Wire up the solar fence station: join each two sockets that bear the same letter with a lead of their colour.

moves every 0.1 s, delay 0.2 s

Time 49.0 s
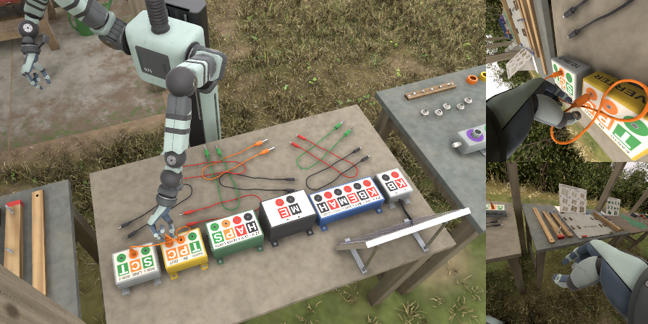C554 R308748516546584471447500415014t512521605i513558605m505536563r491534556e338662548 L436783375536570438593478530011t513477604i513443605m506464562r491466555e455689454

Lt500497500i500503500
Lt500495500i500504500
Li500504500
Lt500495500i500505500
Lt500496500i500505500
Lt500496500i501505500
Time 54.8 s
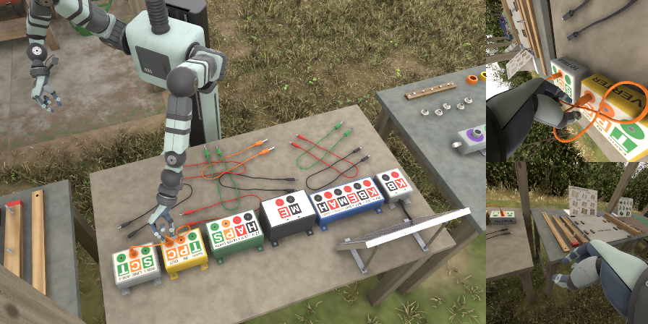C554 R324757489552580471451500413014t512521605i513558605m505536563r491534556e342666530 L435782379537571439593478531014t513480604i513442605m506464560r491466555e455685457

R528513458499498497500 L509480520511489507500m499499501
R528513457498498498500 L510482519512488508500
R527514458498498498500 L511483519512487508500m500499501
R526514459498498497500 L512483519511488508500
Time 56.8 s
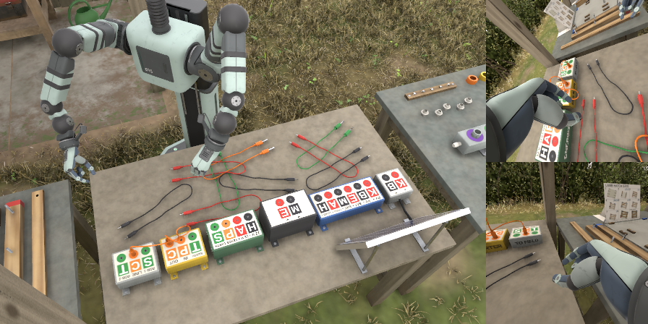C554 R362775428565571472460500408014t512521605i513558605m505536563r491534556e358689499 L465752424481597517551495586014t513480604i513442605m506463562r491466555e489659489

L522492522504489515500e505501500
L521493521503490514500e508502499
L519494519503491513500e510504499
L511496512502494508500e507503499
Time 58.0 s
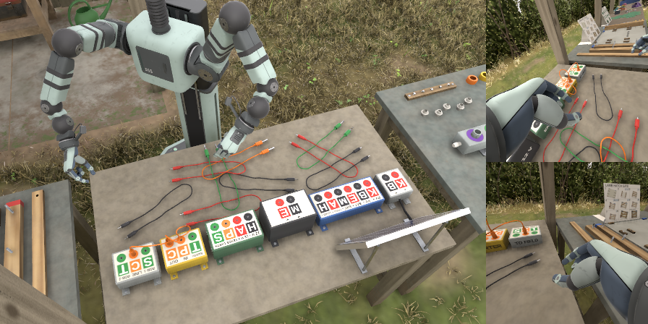C554 R362775428565571472460500408014t512521605i513558605m505536563r491534556e358689500 L478748437449584517531500595014t513480604i513442605m506463562r491466555e492660490

hold
hold
B499503503
B494510514
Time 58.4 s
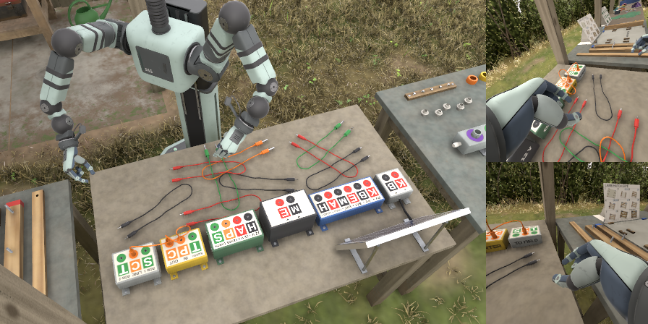C554 R361775428565571472460500408014t512521605i513558605m505536563r491534556e358689500 L478748437449584517531500595014t513480604i513442605m506463562r491466555e492660490

B488520528
B482531542
B477540554
B472546564
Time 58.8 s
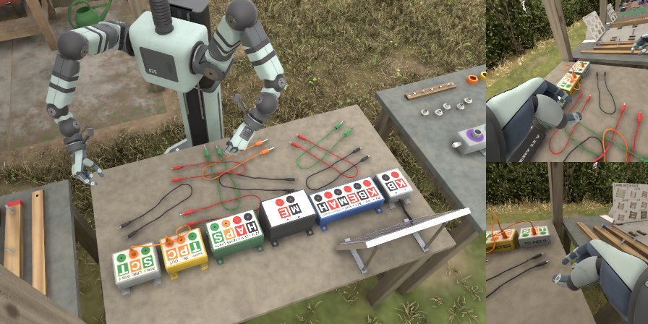C554 R379775424567570477467501406014t512521605i513558605m505536563r491534556e371689495 L494747442448585513524500597014t513480604i513442605m506463562r491466555e506660496

B469550570
B467551573
B468550572
B470548568
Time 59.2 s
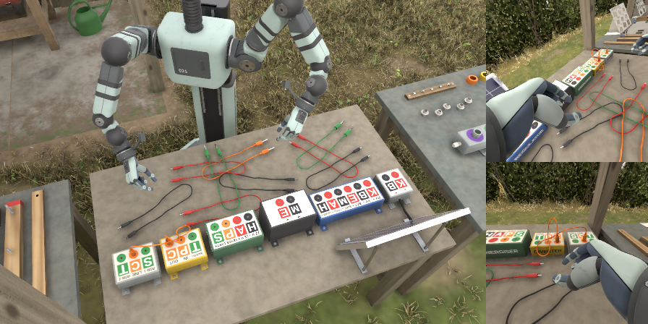C554 R433775420570571491487500401014t512521605i513558605m505536563r491534556e410689489 L542748461446584502503500600014t513480604i513442605m506463562r491466555e541660517

B473544561
B477537551
B484527539
B490517525
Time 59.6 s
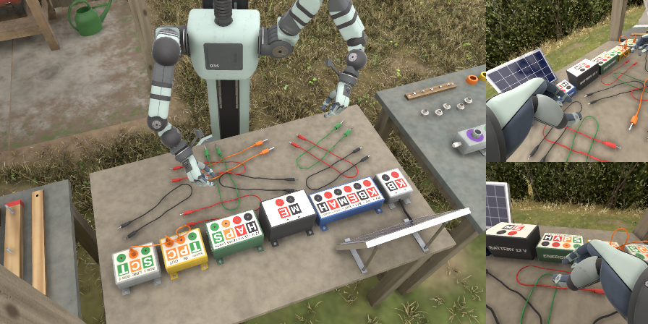C554 R480775427570571504506500400014t512521605i513558605m505536563r491534556e444689489 L580748488446584492485500599014t513480604i513442605m506463562r491466555e568660541

B496508512
B499507508
R498500500 B501514517
B500526532
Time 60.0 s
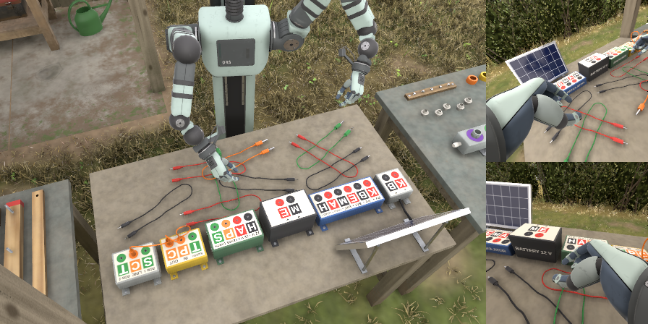C554 R492775430570571508511500401014t512521605i513558605m505536563r491534556e454689490 L588747495447584489479500598014t513480604i513442605m506463562r491466555e575660549

B499537545
B498546555
B498552563
B497555567
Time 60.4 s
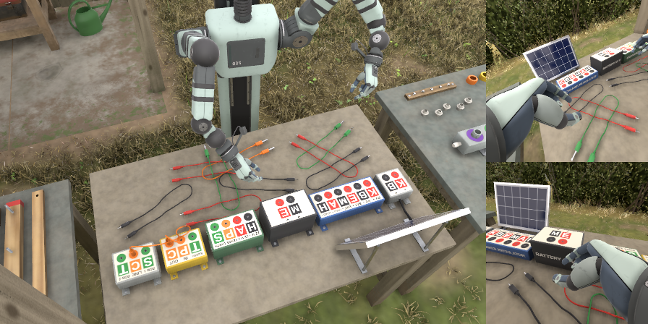C554 R525775433569571517523500403014t512521605i513558605m505536563r491534556e479689489 L612748510449584483467500595014t513480604i513442605m506463562r491466555e593660562

B497557569
B497555568
B497552565
B498546558
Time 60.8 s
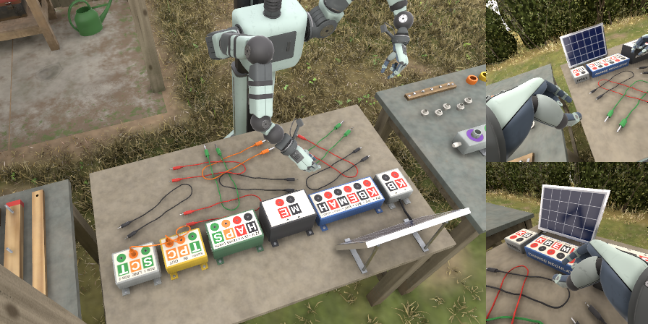C554 R577775448564571530542500409014t512521605i513558605m505536563r491534556e521689493 L647748541454584472449500586014t513480604i513442605m506463562r491466555e616660587

B499539548
B499530536
B499520524
B500508510
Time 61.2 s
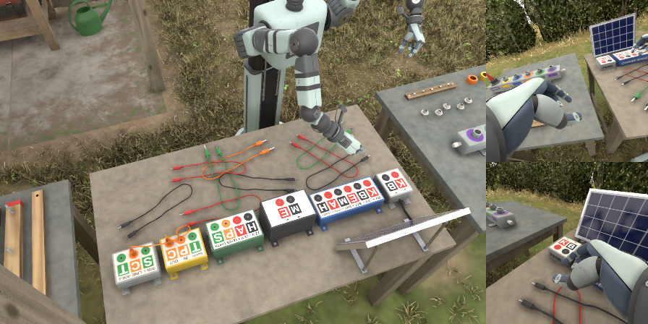C554 R612775465558571539556500417014t512521605i513558605m505536563r491534556e550689501 L668748568458584466437500577014t513480604i513442605m506463562r491466555e630659609

hold
hold
hold
hold
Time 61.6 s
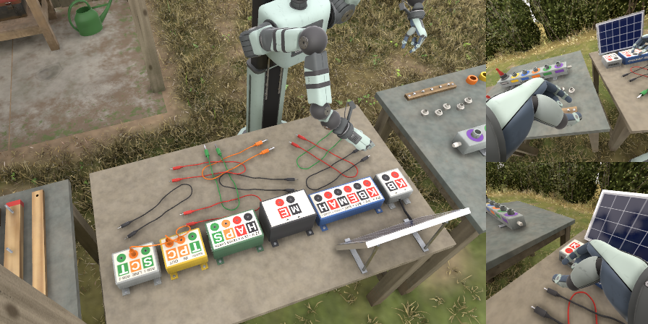C554 R615775467558571540557500418014t512521605i513558605m505536563r491534556e553689502 L668747570459584465435500576014t513480604i513442605m506463562r491466555e631659611

hold
hold
hold
hold
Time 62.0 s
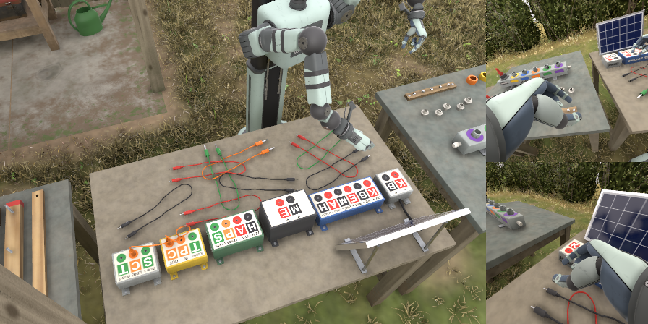C554 R616775468558571540557500418014t512521605i513558605m505536563r491534556e553689502 L669748571459584465435500576014t513480604i513442605m506463562r491466555e632660612

hold
R499516501
R500533501
R501543501
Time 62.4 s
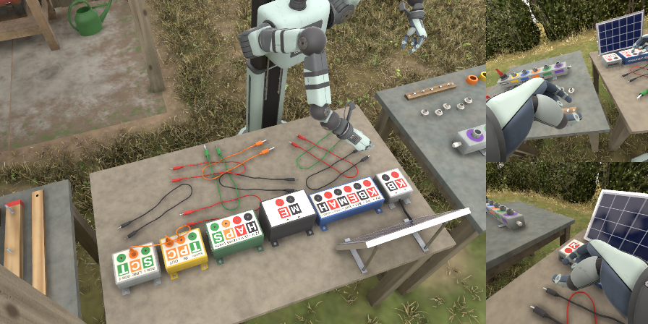C554 R616777467558571540557500418014t512521605i513558605m505536563r491534556e553691501 L669748571459584465435500576014t513480604i513442605m506463562r491466555e632660611

R501544501500500499500
R501539502
R501529503
R500515502
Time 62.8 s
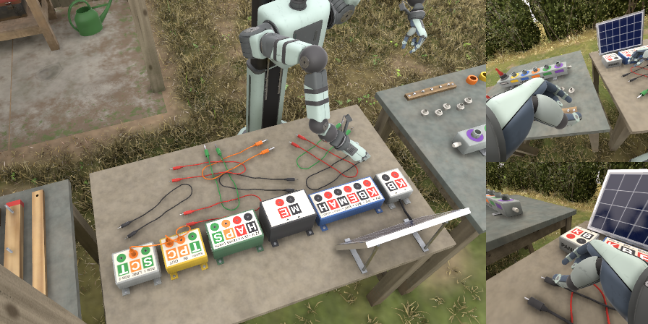C554 R617796467558571541557500418014t512521605i513558605m505536563r491534556e555706495 L669748571459584465435500576014t513480604i513442605m506463562r491466555e632660611

R499504501
hold
hold
R499500501t500499500i499501500
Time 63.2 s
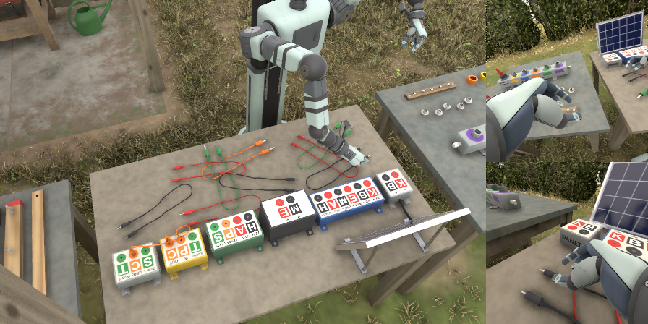C554 R617800468558571540557500418014t512521605i513558605m505536563r491534556e556709494 L669748571459584465435500576014t513480604i513442605m506463562r491466555e632660612

R500501502t500498500i499503500
R501502502
R502502502
R502502503
R502502503
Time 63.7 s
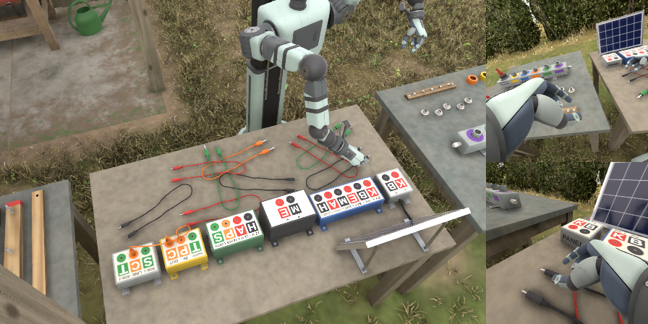C554 R618801468558571540557500418016t512519605i512560605m505536563r491534556e556710495 L669748571459584465435500576014t513480604i513442605m506463562r491466555e632660611

R502503502
R502503502
R501503503
R501503503
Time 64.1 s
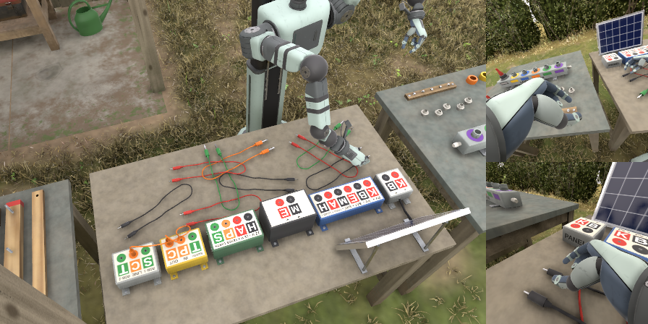C554 R619802469558571540557500418017t512519605i512560605m505536563r491534556e557711495 L669748571459584465435500576014t513480604i513442605m506463562r491466555e632660611

R501503502
R501503502
R501503501
R500504501
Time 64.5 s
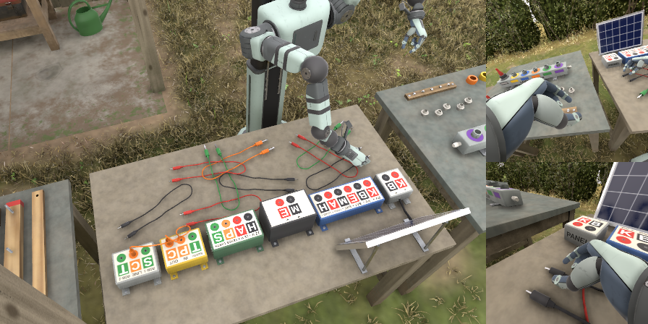C554 R620804470558571540557500418017t512519605i512560605m505536563r491534556e558712495 L669748571459584465435500576014t513480604i513442605m506463562r491466555e632660611

R500504501
R499503501
R499503501
R499502501
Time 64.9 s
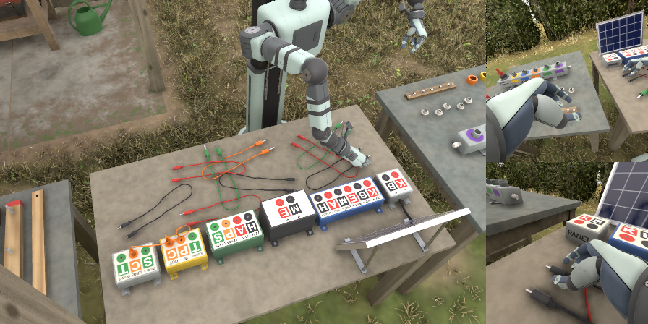C554 R621806470558571540557500418017t512519605i512560605m505536563r491534556e558714495 L669748571459584465435500576014t513480604i513442605m506463562r491466555e632660611

R499502500
R499502500
R499502500
R498502500
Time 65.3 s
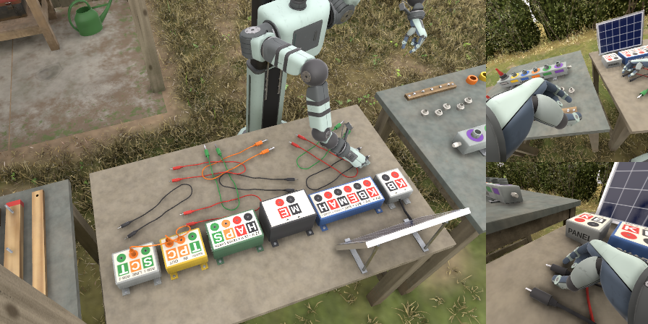C554 R621807471558571540557500418017t512519605i512560605m505536563r491534556e558715495 L669748571459584465435500576014t513480604i513442605m506463562r491466555e632660611

R498503501
R499499501t500499500
hold
hold
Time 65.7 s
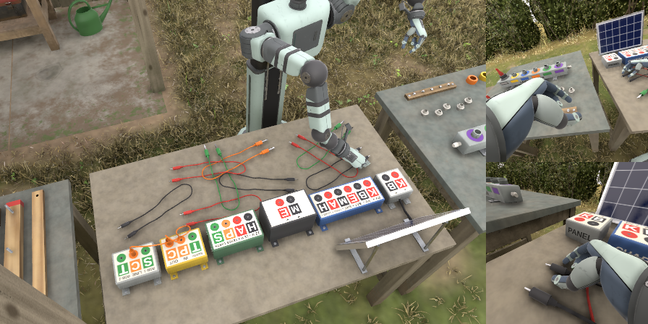C554 R621807470558571540557500418017t513519605i513560605m505536563r491534556e558716495 L669748571459584465435500576014t513480604i513442605m506463562r491466555e632660611

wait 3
R498500500i500499500
R498501500
hold
R499501501
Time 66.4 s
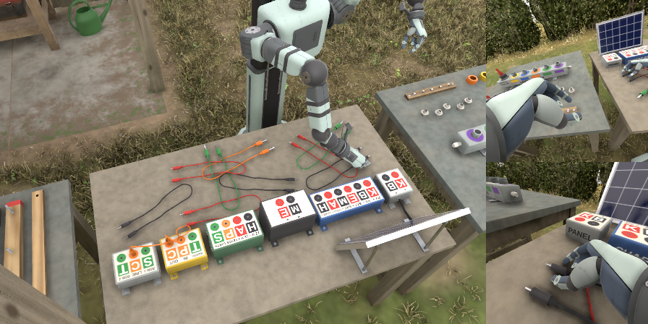C554 R621807470558571540557500418018t513518605i513560605m505536563r491534556e558716495 L669748571459584465435500576014t513480604i513442605m506463562r491466555e632660611

hold
Rt500501500
Rt500503500i500498500
R498502502499500499500t500506500i500495500
R497502502
R497502502499500500500t499505500i500495500
Rt499505500i500494500
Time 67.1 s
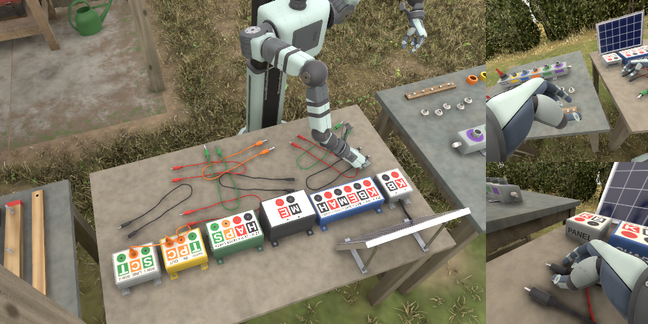C554 R621807471559570539557498418013t514521605i513558606m505536563r491534556e558716495 L669748571459584465435500576014t513480604i513442605m506463562r491466555e632660611

Rt499506500i500494500
Rt498506500i500493500
Rt498506499i500492499
Rt498506499i500492499
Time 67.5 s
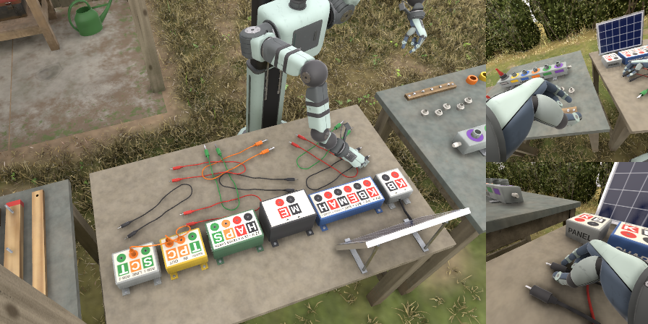C554 R621807471559571539557498418006t514526605i513554606m505536563r491534556e558716495 L669748571459584465435500576014t513480604i513442605m506463562r491466555e632660611

Rt499503499i501496499
Rt500509497i502490497m500500499r500500499
R498503501t501515495i503484494m500500497r500500497
R498502501t501519493i503481492
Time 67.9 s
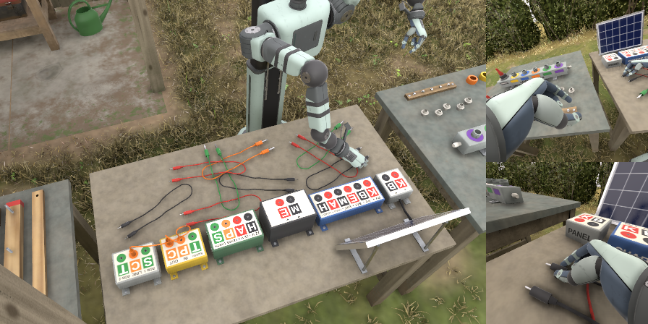C554 R621807471559571539557497418002t514529605i513551606m505536563r491534556e558716495 L669748571459584465435500576014t513480604i513442605m506463562r491466555e632660611

R498499501t500518493m500500497
R499497501i500481492m500500497r500500498
R499494500t500515494i496484493r500500498
R499493500t501509497i494490496m500500497r500500498
